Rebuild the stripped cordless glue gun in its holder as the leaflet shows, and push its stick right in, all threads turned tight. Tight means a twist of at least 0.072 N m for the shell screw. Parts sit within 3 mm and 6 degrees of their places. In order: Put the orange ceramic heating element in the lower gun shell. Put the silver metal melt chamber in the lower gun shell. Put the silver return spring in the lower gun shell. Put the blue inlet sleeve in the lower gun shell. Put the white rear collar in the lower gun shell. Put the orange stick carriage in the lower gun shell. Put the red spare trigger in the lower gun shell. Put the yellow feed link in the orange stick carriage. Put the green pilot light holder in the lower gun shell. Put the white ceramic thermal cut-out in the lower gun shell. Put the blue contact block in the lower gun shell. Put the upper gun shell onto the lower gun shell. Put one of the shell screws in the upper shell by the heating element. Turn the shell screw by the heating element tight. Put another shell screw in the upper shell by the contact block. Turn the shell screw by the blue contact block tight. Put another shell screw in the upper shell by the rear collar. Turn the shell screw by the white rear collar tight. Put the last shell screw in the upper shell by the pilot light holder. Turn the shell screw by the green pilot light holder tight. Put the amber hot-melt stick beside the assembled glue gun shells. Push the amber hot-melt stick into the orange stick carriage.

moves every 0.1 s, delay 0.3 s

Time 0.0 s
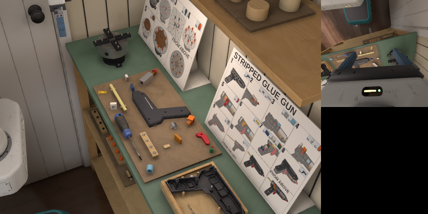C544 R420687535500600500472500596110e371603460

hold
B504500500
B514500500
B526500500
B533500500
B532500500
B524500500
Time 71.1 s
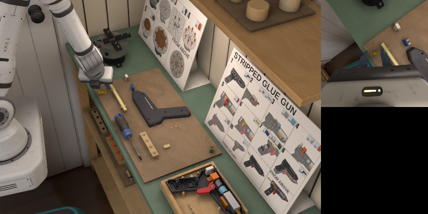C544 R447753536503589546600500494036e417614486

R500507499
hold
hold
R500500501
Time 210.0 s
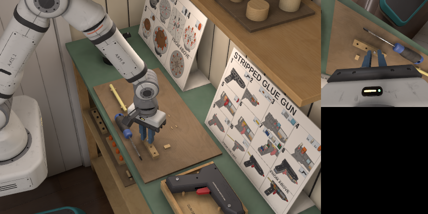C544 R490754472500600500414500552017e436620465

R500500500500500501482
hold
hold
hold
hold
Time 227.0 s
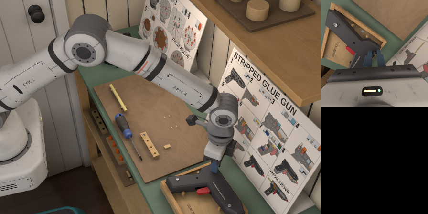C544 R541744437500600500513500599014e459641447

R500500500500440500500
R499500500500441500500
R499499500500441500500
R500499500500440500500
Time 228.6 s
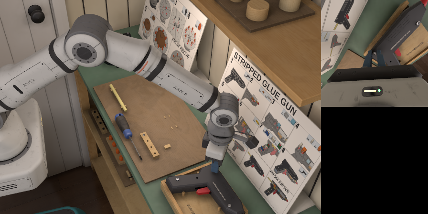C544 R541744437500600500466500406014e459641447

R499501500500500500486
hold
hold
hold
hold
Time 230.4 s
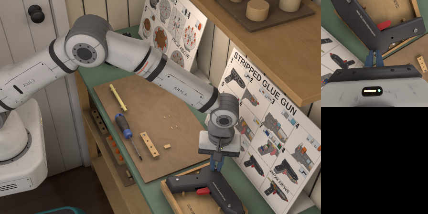C544 R541744437500600500405500532008e459641447

R499499500500560500500
R500499500500559500500
R500499500500559500500
R500499500500560500500
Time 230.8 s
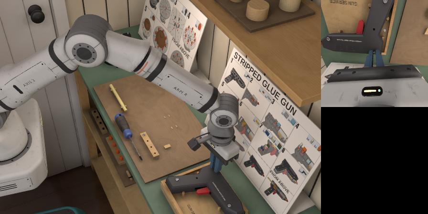C544 R540744437500600500460500592008e459641447

R500499500500560500500
R500499500499560500500
R500499500499559500500
R500499500500559500500
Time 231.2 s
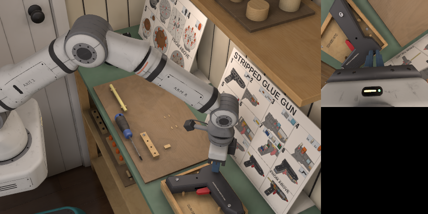C544 R541744437500600500540500591008e459641447

R499499500500560500500
R500499500500560500500
R500499500500560500500
R500499500500560500500
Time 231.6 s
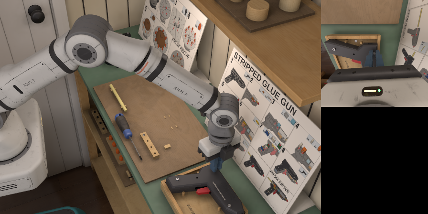C544 R541744437500600500595500532008e459641447

R500499500500560500500
R500499500499559500500
R500499500499559500500
R500499501499559499500
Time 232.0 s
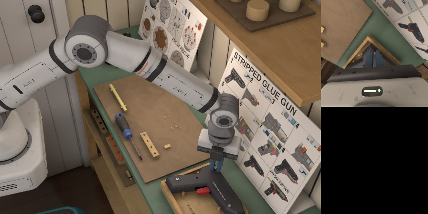C544 R540744437499600500582501442008e459641447

R500499500500556499500
R500499500500537500500
R500499500500516500500
hold
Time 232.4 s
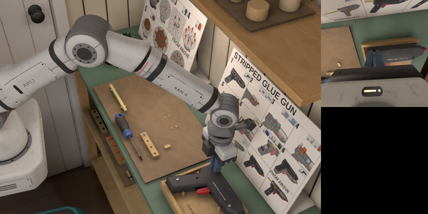C544 R540744437500600500524500403008e459641447

hold
R500500500500499500510
R500500500500499500506
hold
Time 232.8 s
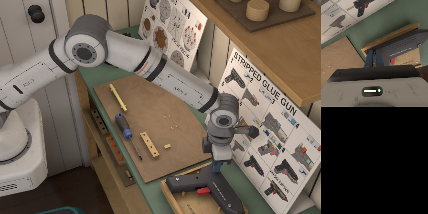C544 R540744437500600500510500401008e459641447

hold
R500499500500497500500
R500499500500477500500
R500500500500456500500
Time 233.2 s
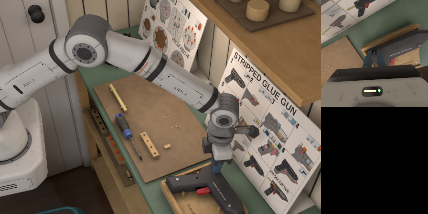C544 R540744437500600500511500401014e459641447

R500500500500443500500
R500500500500441500500
R500500500500440500500
R499500500500440500500
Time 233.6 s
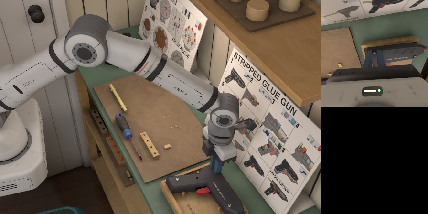C544 R541744437500600500558500418014e459641447

R499499500501440500500
R500499500501440500500
R500500500500441500500
R500500500500441500500
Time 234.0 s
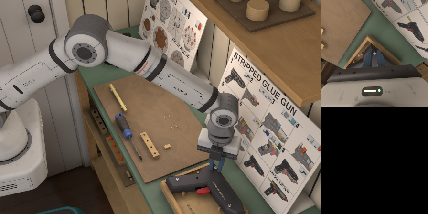C544 R540744437500600500599500488014e459641447

R500500500500440500500
R500499499500440500500
R500500500500440500500
R500500500500441500500
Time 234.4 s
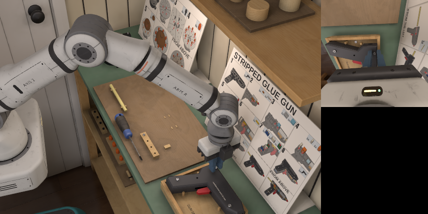C544 R541744437500600500576500565014e459641447

R500500500500441500500
R500500500500440500500
R499499500500440500500
R499499500500440500500
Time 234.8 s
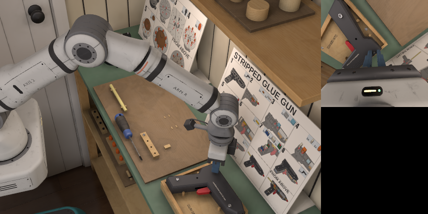C544 R541744437500600500503500600014e459641447

R500499500500441500500
R500500500500441500500
R500500500500440500500
R500500500500440500500
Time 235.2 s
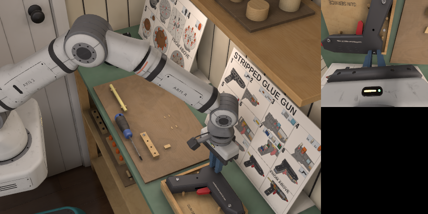C544 R540744437500600500428500569014e459641447

R500500500500440500500
R500500500500441500500
R499500500500441500500
R499499500500440500500
